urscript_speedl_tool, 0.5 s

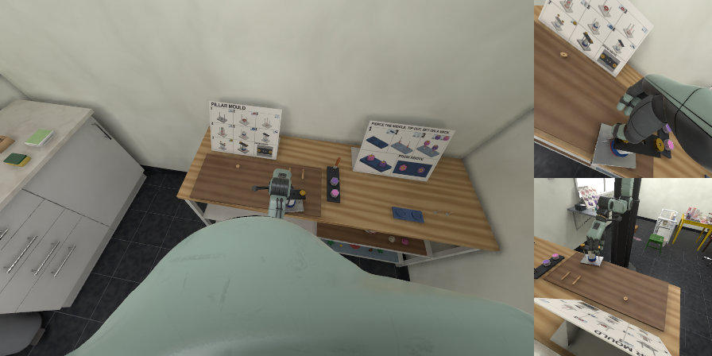R 52 831 448, 1 100 0, 19 0 98, 33, tips 20 30 149, 30 82 150, 8 82 150, -14 48 80. Camera 979, 0 86 52, 100 0 0

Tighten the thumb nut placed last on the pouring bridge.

speedl(in_tool([-0.001, -0.001, 0.000, 0.01, 0.00, -0.74]), a=5)
rq_move(182)
set_thumb([-0.002, -0.001, -0.001])
set_index([0.000, 0.000, 0.000])
set_middle([0.000, 0.000, 0.000])
set_ring([0.000, 0.000, 0.000])
